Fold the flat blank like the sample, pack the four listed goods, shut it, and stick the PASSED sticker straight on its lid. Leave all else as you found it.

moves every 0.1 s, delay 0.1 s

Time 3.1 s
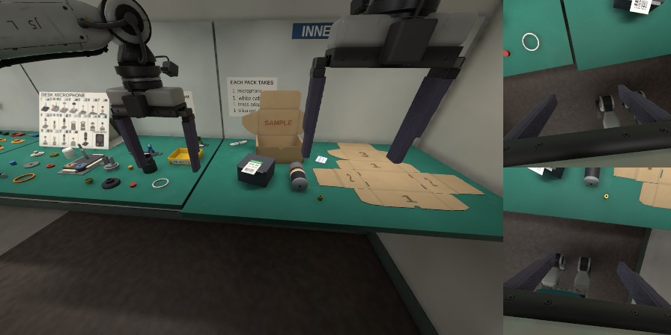C532 R539535311501600500599499487128e584481253 L448556336500600500599500487128e398501282

hold
R500498500 L500498500
R500494500e500494500 L500494500e500494500
R500489500e500488500 L500488500e500488500
R500483500e500483500 L500483500e500483500
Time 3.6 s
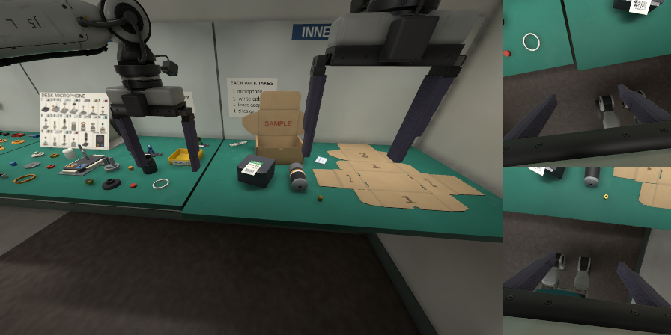C532 R539535311501600500599499487128e584482253 L448556336500600500599500487128e398502282

R500479500e500481500 L500479500e501480500
R500476500e499479500 L500476500e501479500
R500477500e499479500 L500477500e501479500
R500479500e500480500 L500479500e500480500
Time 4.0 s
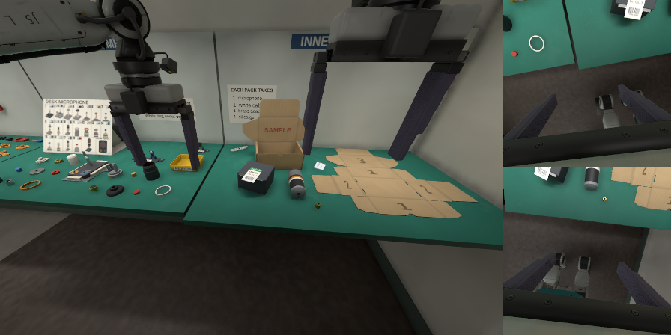C532 R539534311501600500599499487128e584481253 L448554336500600500599500487128e398501282

R500481500e500480500 L500481500e500480500
R500480500e500480500 L500481500e500480500
R500480500e500480500 L500480500e500480500
R500481500e501480500 L500480500e500480500
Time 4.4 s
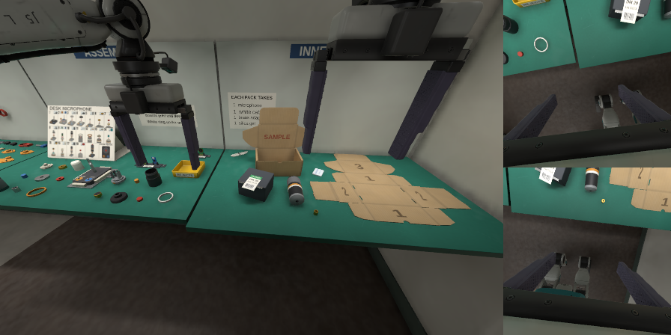C532 R539534311501600500599499487128e584482253 L448554336500600500599500487128e398502282

R500480500e500480500 L500479500e500480500
R500480500e500480500 L500481500e500480500
R500481500e500480500 L500481500e500480500
R500481500e501480500 L500481500e500480500
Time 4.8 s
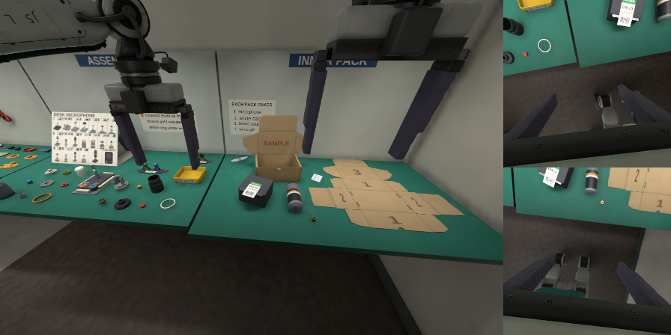C532 R539534311501600500599499487128e584481253 L448554336500600500599500487128e398501282

R500480500e500480500 L500480500e500480500
R500480500e500480500 L500480500e500481500
R500481500e500480500 L500480500e500481500
R500480500e500480500 L500481500e500480500
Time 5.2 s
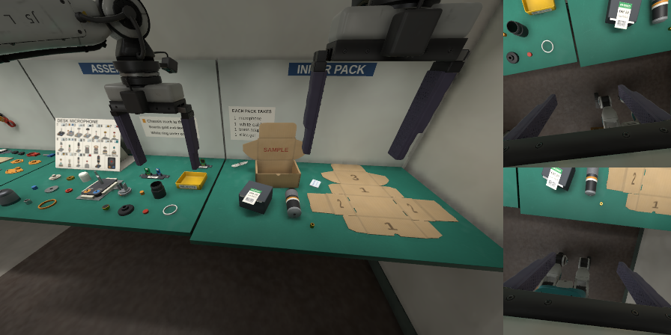C532 R539534311501600500599499487128e584482253 L448554336500600500599500487128e398502282

R500482500e501480500 L500482500e499480500
R500486500e502481500 L500486500e498482500
R500493500e502488500 L500493500e499489500
hold
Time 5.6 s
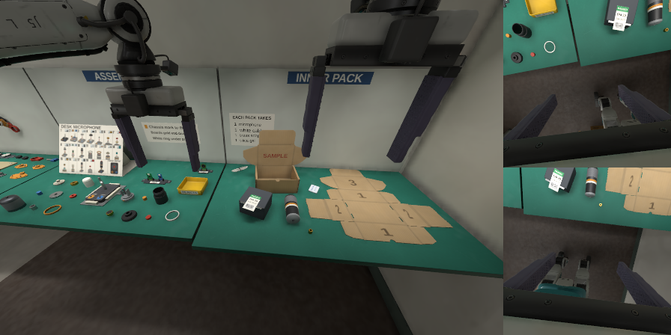C532 R539535311501600500599499487128e584482253 L448556336500600500599500487128e398502282

hold
L500499500
hold
R500499500
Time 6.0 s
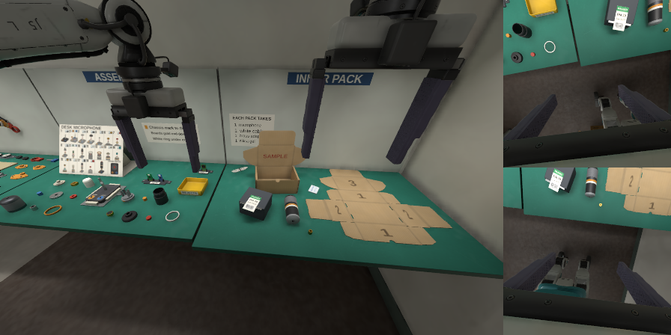C532 R539536311501600500599499487128e584481253 L448556336500600500599500487128e398501282

B500500498
B499500489
B498500476
B496500462
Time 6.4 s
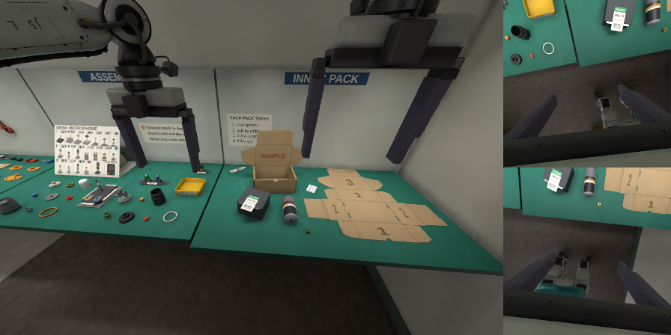C532 R539536311501600500599499487128e585481253 L448556336500600500599500487128e398501282

R502500499 L502499500 B495500450
B494500440
L501500500 B494501433
L501500500 B493501430
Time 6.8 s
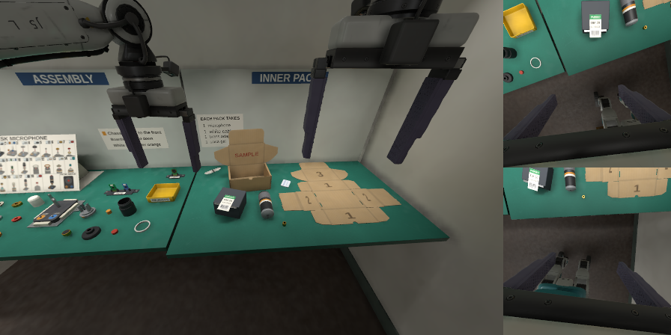C532 R539536311501600500599499487128e584481256 L449556336500600500599500487128e396501279

R500499500 B493500429
B494500431
B494501437
B495501445
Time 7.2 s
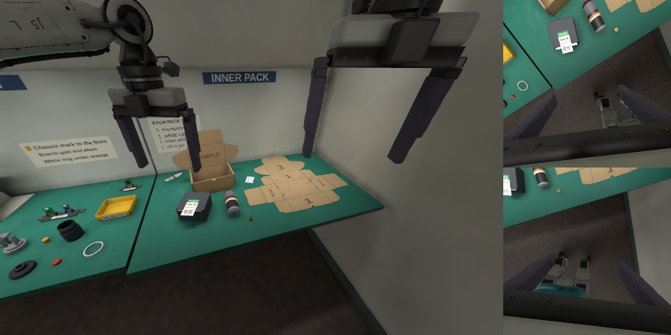C532 R539535311500600500599500487128e583481255 L449556336500600500599500487128e396501280

L498500500 B496500455
R499500500 B497500468
B498500482
L498500500 B501500491
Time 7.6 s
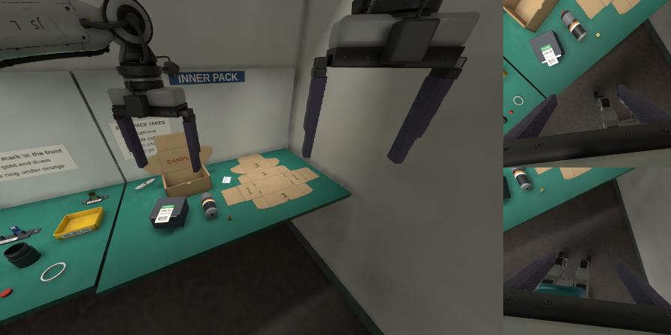C532 R539535311500600500599500487128e584481254 L449556336500600500599500487128e397501281

R498500500 B509500487
B519499473
B530499456
L503501502 B538498444
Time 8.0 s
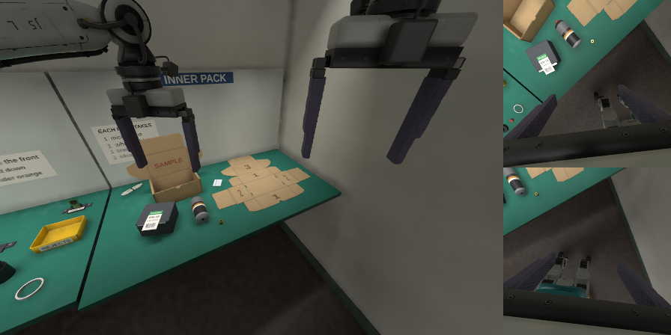C532 R539535311501600501599499487128e585481253 L448556336500600500599500487128e398502282

R502501501 B543497436
L501500501 B544497434
B542498436
B538498442
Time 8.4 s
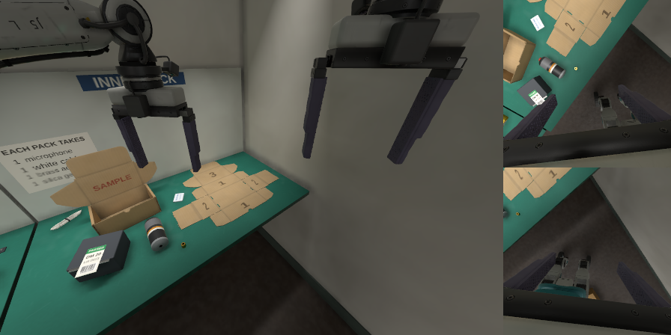C532 R539536311500600500599500487128e585481253 L449556336500600500599500487128e398501282

B531498452
R500499499 B522499467
R499499499 L499499498 B511500484
L497499497 B506500500
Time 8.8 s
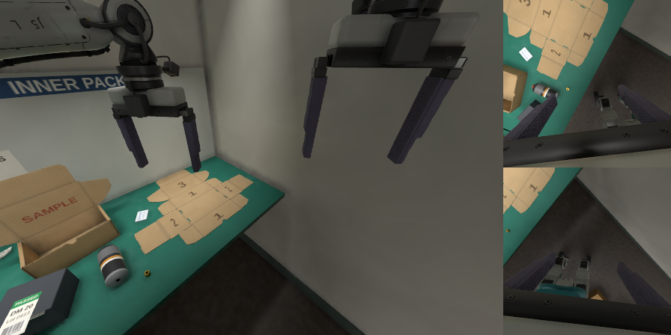C533 R539536311500600500599500487128e584481252 L449556336500600500599500487128e397501280

B512500515
B525501529
R500502504 B538501541
R499502505 L499503504 B549502551
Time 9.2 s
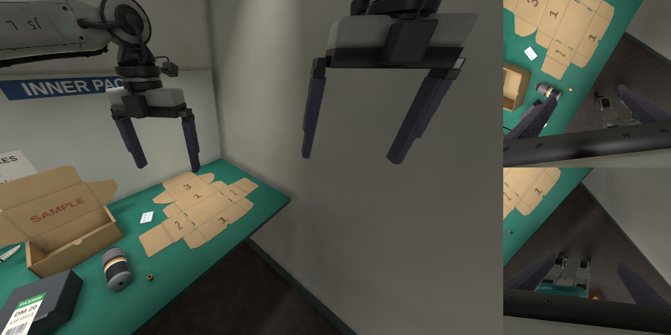C532 R539535311501600501599500487128e584482253 L448556336500600500599500487128e398502282

B556503559
B560504564
L499500500 B561504566
L499500500 B560503564
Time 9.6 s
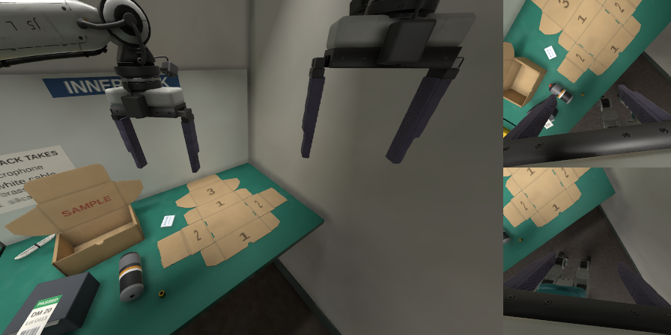C532 R539536311501600500599499487128e584481253 L448556336500600500599500487128e397502281

B556503559
B548503552
B539502542
L500499498 B527501530
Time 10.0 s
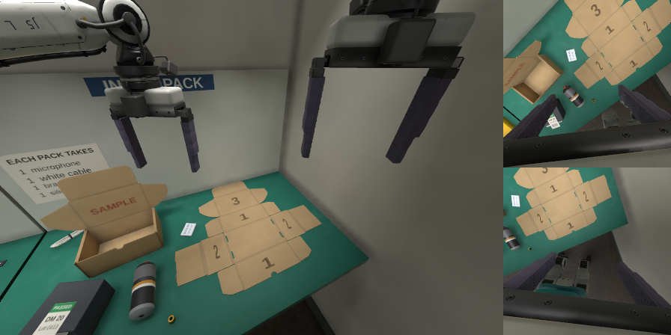C533 R539536311501600500599499487128e585481249 L448556336500600500599500487128e398502280

B515500517
R501499497 L502498498
hold
hold
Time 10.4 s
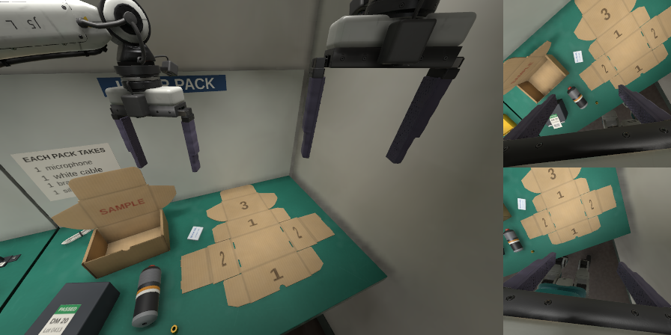C532 R539536311501600500599499487128e584481253 L448556336500600500599500487128e398502282

hold
hold
hold
L500500500
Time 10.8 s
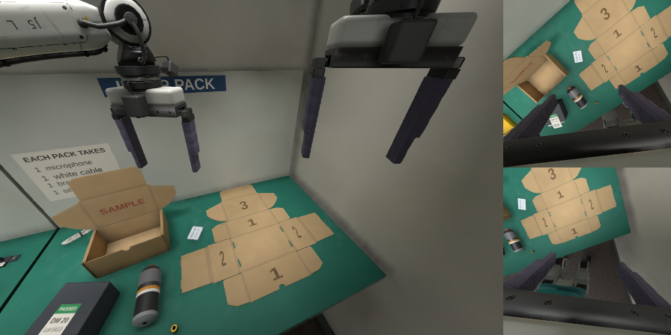C532 R539535311501600500599499487128e584481253 L448556336500600500599500487128e398502282

hold
hold
R497513508496506507496 L505514499497489497496
R493526515492512513492 L509527498494478493492
R492530518490514515500 L512531499493475492500
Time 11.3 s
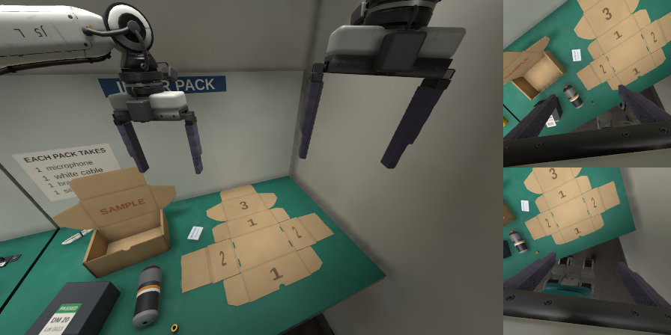C532 R538539314493600496598506480128e586483255 L450560336504600497600496499125e398503283

R491529517491514514488 L512528498492475492496
R491527515492515513500e509520516 L513525496492475492500e494510502
R490527515491515513496e508519514 L514524496492475493496e494508501
R490526515491515513500 L515522496492475493500e495509502
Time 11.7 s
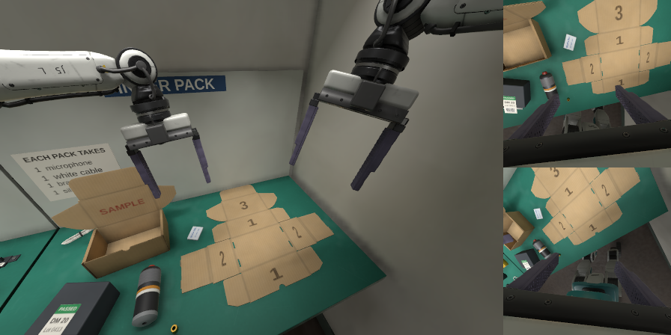C532 R534552321471595486588521457112e590493264 L455572335518598490592487538112e395508284

R490526515491516512496 L516520497491475493496e494510501
R490525514491516511500 L516518497491475493500e495509501
R490523514491516510496 L516517497491476493496
R490522514491517509500 L516515498490476494500
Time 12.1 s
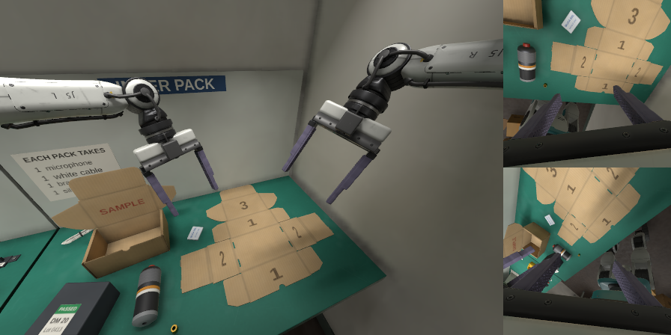C532 R528565328448584483568527431104e594505271 L463582333535593486565487575104e392513285

R489522514491517509496 L517513499489476494496
R489521514490517509500 L518512499489476494500
R489520514490517509496e509525507 L517511500489476494496
R490519515490517509500 L516509501489476494500
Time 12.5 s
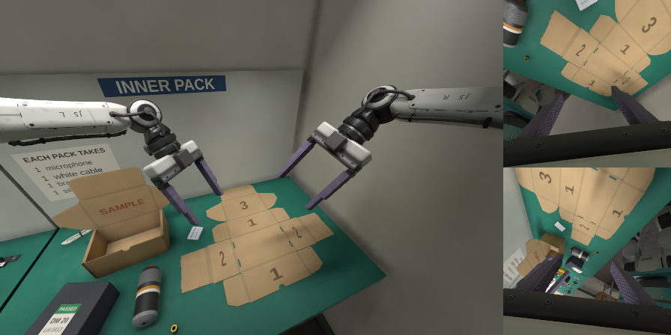C532 R523574334433573486543523413096e597514275 L471588333548587486532497595096e391517286

R490519515490517508496 L517508501488476494496
R490518515490517508500 L517507502488476494500e495511501
R490517514489517508496 L516506503488477494496e494513500
R491516515489517508500 L516505503487477494500
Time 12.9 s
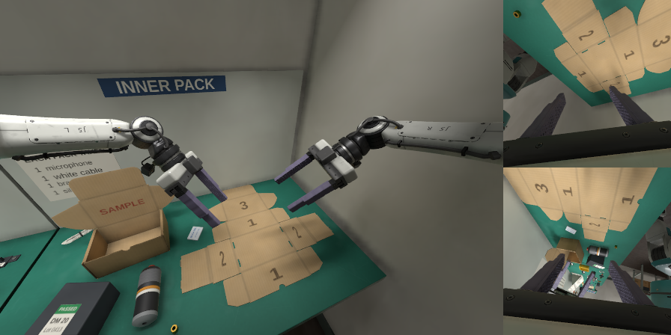C532 R519582340423564493520513403088e599521277 L478591333559580490500512599088e389520286

R492515516489517508496 L515505504487477495496
R492514515489517508500 L515504505487477495500
R492515515488517507497 L514503505486477494497
R492514516488517507500 L514503505486477494500
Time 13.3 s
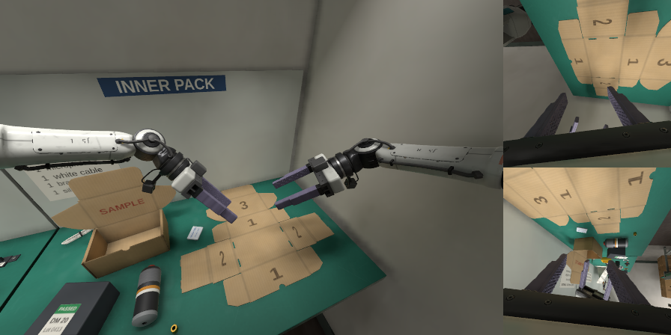C532 R515588347416553504493495400081e600529278 L485592335567574497468533589081e388522286

R493513516488517508496 L512503507486478494496e498506501
R494512516488517508500 L512502507486478494500e498507501
R495512516488517508496 L511503507485478494496e500502501
R495511516488517508500 L511503507485478493500e503498502
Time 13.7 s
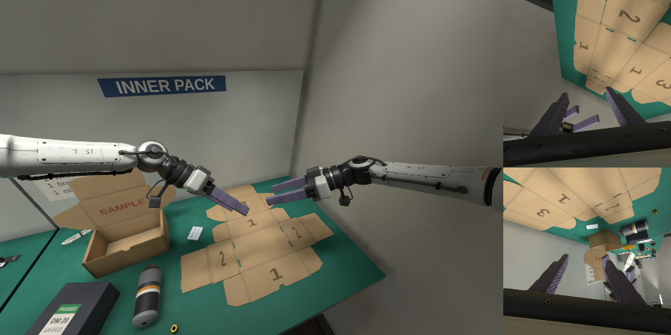C532 R512594354412545517469474408073e600535279 L490594338574567506445555563073e388524286

R496511516487517509496 L510502508485478493496e504496502
R497511515487517509500 L509502509485478494500e504496502
R498511515487517508496 L508502508485479494496e506495503
R499509516487517509500 L507503508485479494500
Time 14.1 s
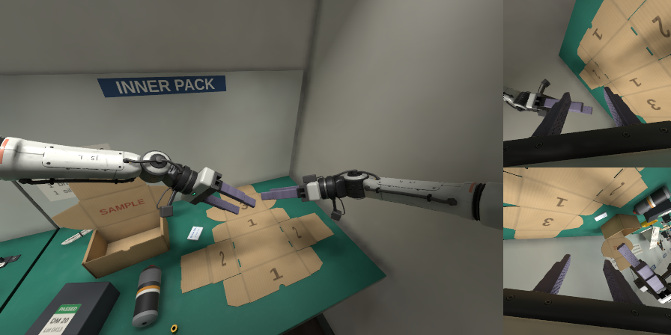C532 R511599361413538531452452426065e601541279 L495595342577562516436572527065e390523287

R499509515487517509496 L506504509484479494496
R501510514487517509500 L505504508484479493500
R501510514487517510496 L504504508485478493496
R502510514487516510500 L503504508485479493500
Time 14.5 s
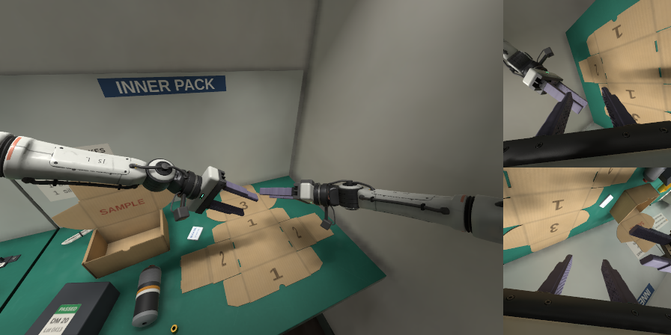C532 R510604368419534548445429456057e601548279 L497597346576559528443581483057e394519289

R503509513486516510496 L503505507485479493496
R504509513486517510500 L501506507485479493500
R504509512487517510496 L500506506485479493496
R506510510487517510500 L500507506485479493500
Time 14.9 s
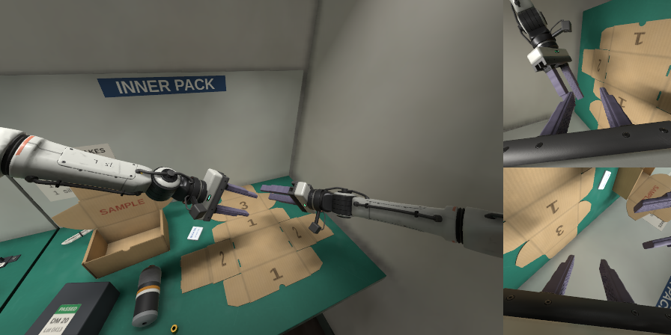C532 R512608374427533560450415487049e601554278 L498600349572558538464578448049e397517291

R507510509486517511496 L499508506485479493496
R507510509486517511500 L498509504485478494500
R507509508487516511496 L497509503485478494496
R507509507487516511500 L496510503486478493500
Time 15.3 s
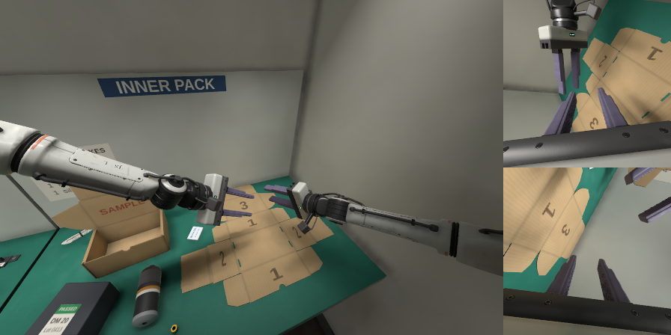C532 R515612378438536570465408517041e601562276 L497603351564561547494565424041e402515293

R509510506486517511496e498528491 L495511503486478493496
R509510504486517512500e497530490 L494511501486478493500e501508504
R511510503486517512495 L494511499487478493496e493517503
R511509502487517512500 L492512499487477493500e490524503
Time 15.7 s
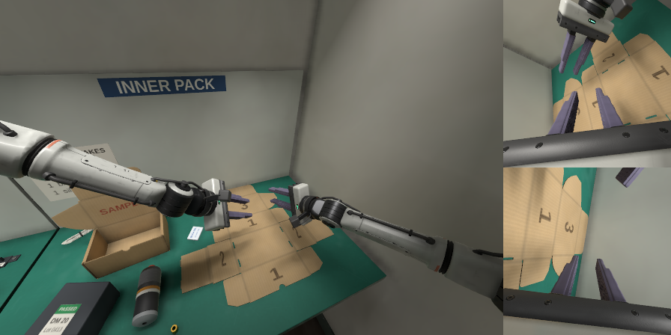C532 R519616380449541575487410541032e600571273 L495608352555565553524549416033e403517294

R510509500487518512496 L491512498488477493495e489529503
R512509499486518511500 L491513496488477494500e488532502
R512508498486517512496 L489513495488476494496
R512509496486517512500 L488513494489476494500
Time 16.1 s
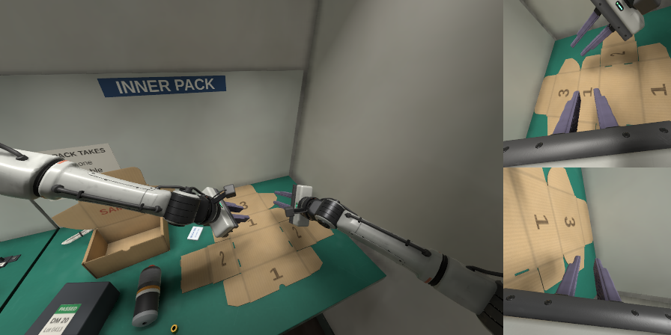C532 R524620380462550578516421559024e598579270 L491613350541571557558528423024e399529296

R513509495486518512495 L488513493490476494495
R514508493486518512500 L488513491491475495500
R514507492486517512496 L487513490491475495496
R515507490486517512500 L485513488492475495500e509508505
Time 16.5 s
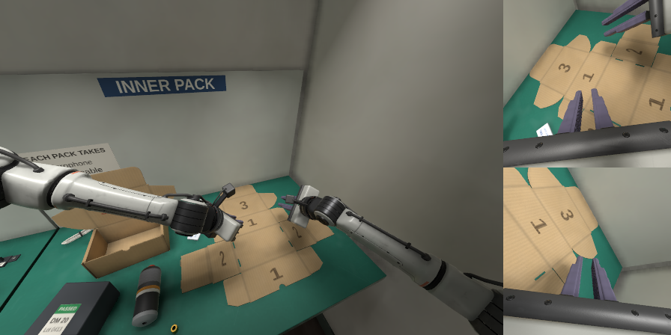C532 R530624377472560575547441566015e596584268 L485619347525577559585512448015e400536297

R516506489486518511495 L484513487493474496495
R517506488485518511500 L484512486494474497500
R518506487485518512500 L483512485495474497500
R520505485485518512500 L482510484496473498500
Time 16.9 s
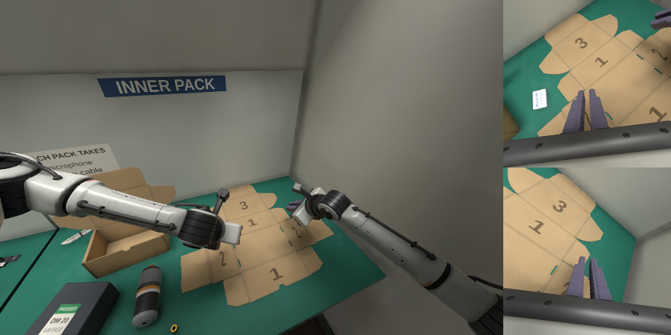C532 R537626372479572566573466559010e596585268 L478625341507582557599502485010e403541299

R521504484485518512490 L481509482497473498490e510509505
R523503483485517513500 L481508481498473499500e511509505
R522503483487516512500 L481507482499475500500e513508505
R514502489492510507500 L489504489500484500500e507506503
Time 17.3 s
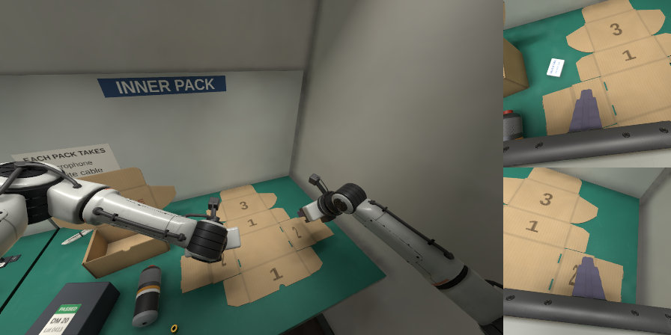C532 R548628364480582553592497539000e600585265 L469629332484584552595500530000e409547302

L496501496
hold
hold
R495509518498500499500 L491508517499500500500
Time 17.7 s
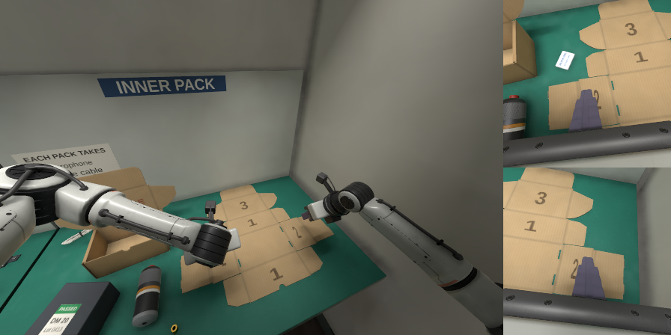C532 R549629363480583551593500536000e600585264 L468629331482584551594500535000e409547302

R490518536497500499500 L482517535498500499500
R487521543497500498500 L477521541497499499500
R488520541498500498500 L479519538497499499500e492502496
R490519533499500499500 L485518531
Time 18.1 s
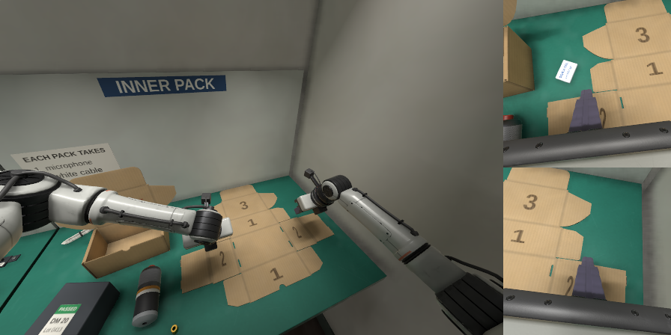C532 R545637380482586547593500536000e583581278 L459637347482586547593500536000e404549300

R491521525 L490520524
R492521521 L492522520
R495516514 L495516513
R498510505 L498509505
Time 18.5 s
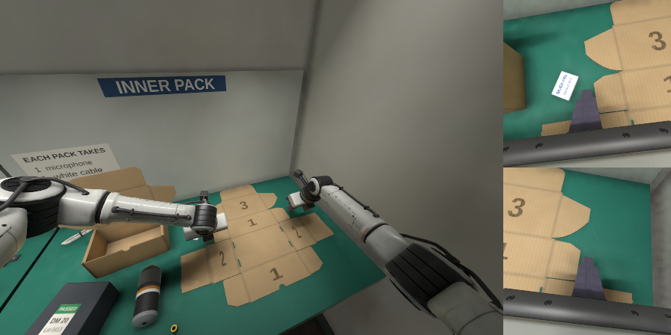C532 R541645388482587546593500536000e570576284 L455645355482587547593500536000e405552300

R501507501 L500506500
R501506500 L501506499
R500505501 L500504500
hold
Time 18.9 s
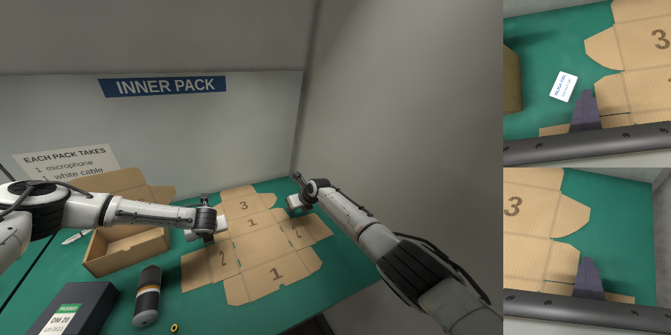C532 R541647390482586547593500536000e566575285 L455647356482586547593500536000e406554300

L500503501499500500500
hold
hold
R499505500 L502503501
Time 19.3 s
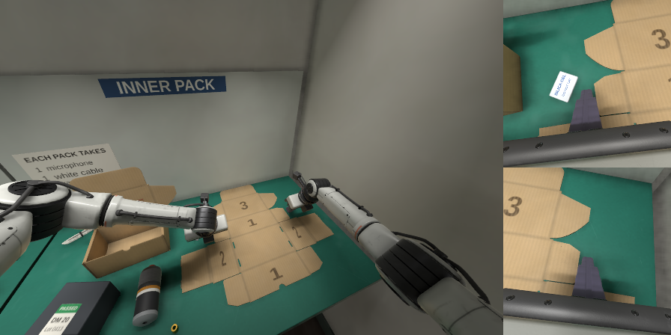C532 R541647390482586547593500536000e566575285 L455647356482586547593500536000e406554300

R497503499 L504502502
R495502499499500500500 L506501503
R493501498 L508501504
R493501498
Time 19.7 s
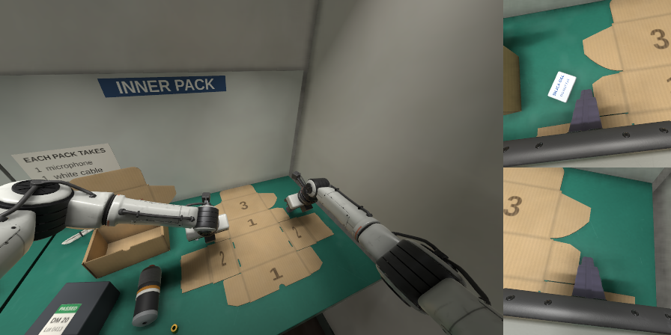C532 R540647389483587547593499536000e566575285 L457647357482587547593501536000e407554300

L503500502
R499499500 L502499502
R499497500 L502497502
R498494500 L502493501e500494501
